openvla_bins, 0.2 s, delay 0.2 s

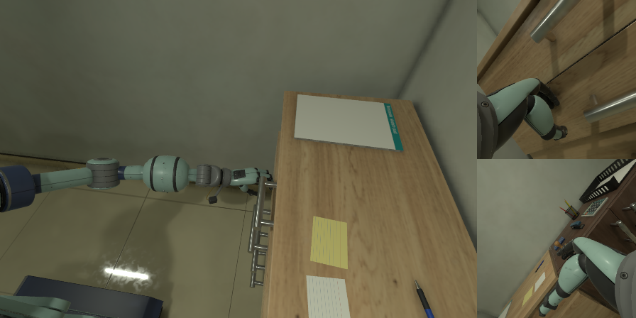R -171 333 286, 68 -48 55, 72 58 -38, 96, tips 15 -12 123, 21 106 124, 4 106 125, -13 107 122. L 87 110 960, 60 47 65, -79 46 40, 46, tips 15 -17 124, 21 -77 126, 4 -78 126, -12 -78 122. Camera 1352, -1 -65 -76

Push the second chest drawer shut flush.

128 128 128 128 128 128 255 128 128 128 128 128 128 128 128 128 128 128 128 132 128 128 128 128 128 140 128 128 128 128 128 128 128 128 128 128 128 128
